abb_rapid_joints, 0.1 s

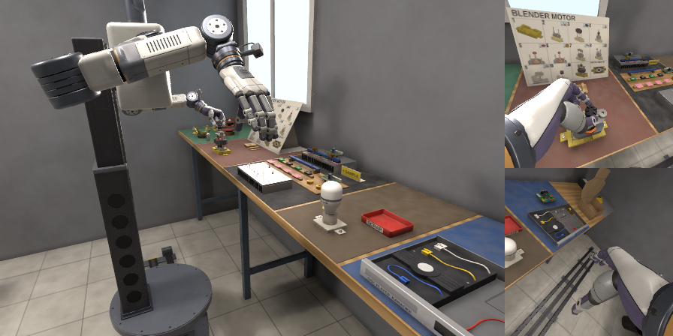R joints 108 133 -95 130 -129 91 -113, 214 -622 1112, 0 0 -100, 26 -97 0, 96, tips 15 -12 123, 21 106 124, 4 106 125, -13 107 122, -28 104 102. L joints -22 49 16 108 89 -52 6, 433 338 953, 1 -68 -74, -100 -1 0, 11, tips 15 -29 124, 15 -64 125, 7 -45 63, -10 -42 56, -22 -41 51. Torso joints 797. Camera -48 -1210 1237, 38 87 -31, 91 -40 -3
T_ROB_R: MoveAbsJ [108.4,133.2,-94.8,129.8,-128.9,91.0,-113.1], vmax, fine, tool0;
T_ROB_R: g_MoveTo 96.0;
T_ROB_R: Set_thumb [15.0,-12.0,123.1];
T_ROB_R: Set_index [21.1,105.7,124.2];
T_ROB_R: Set_middle [4.0,106.3,125.3];
T_ROB_R: Set_ring [-12.5,106.7,121.6];
T_ROB_R: Set_little [-28.1,104.4,102.2];
T_ROB_L: MoveAbsJ [-21.8,48.6,16.3,108.4,89.4,-52.1,6.2], vmax, fine, tool0;
T_ROB_L: g_MoveTo 10.5;
T_ROB_L: Set_thumb [14.8,-28.9,123.9];
T_ROB_L: Set_index [15.1,-64.0,124.9];
T_ROB_L: Set_middle [6.7,-44.8,62.8];
T_ROB_L: Set_ring [-9.9,-42.0,56.0];
T_ROB_L: Set_little [-21.8,-41.5,50.9];
Set_torso [797.3];

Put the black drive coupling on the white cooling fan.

T_ROB_R: Set_thumb [14.9,-12.0,123.1];
T_ROB_L: MoveAbsJ [-21.7,48.3,16.0,108.1,89.3,-51.9,5.6], vmax, fine, tool0;
T_ROB_L: g_MoveTo 0.0;
T_ROB_L: Set_thumb [17.0,-50.3,116.9];
T_ROB_L: Set_index [18.3,-44.7,118.5];
T_ROB_L: Set_ring [-10.4,-41.4,56.6];
T_ROB_L: Set_little [-21.1,-40.7,51.5];
